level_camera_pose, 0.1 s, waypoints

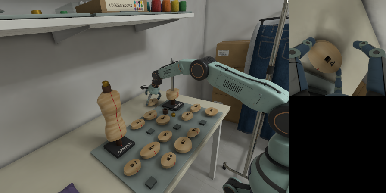R -10 520 1098, -30 86 41, 44 -26 86, 106, tips 0 -68 147, 44 25 148, -55 35 147. Base. Camera 569, -4 41 91, 99 10 0
R498630525470586541544474586106t500500500i500500500m500500500 B500500500

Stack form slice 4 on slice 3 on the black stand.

R498629524470586541543474587091t501508501i503501500m506488501
